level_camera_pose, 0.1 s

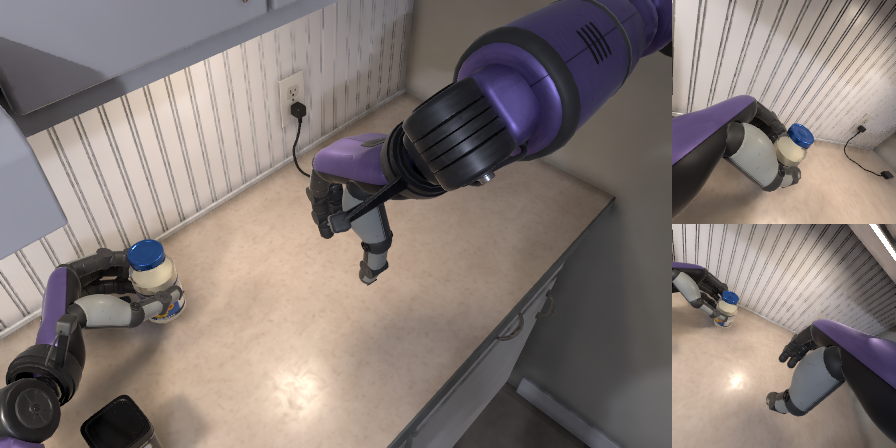R 26 615 548, 0 100 0, -48 0 88, 81, tips 26 29 217, 37 135 220, 7 135 219, -22 136 213, -48 140 192. L -318 760 597, 61 44 66, 74 0 -67, 68, tips 26 -32 218, 37 -124 219, 7 -127 219, -22 -121 212, -48 -124 191. Camera 851, 1 72 69, 100 -1 0
R506654387500600500452500588081t500500500i500500500m500500500r500500500l500500500 L421690399561544566574500433068t500500500i500500500m500500500r500500500l500500500

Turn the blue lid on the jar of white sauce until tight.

R507654387500600500452500588081 L421690399561544566574500433053t501474495i499514497m501509497r500502500
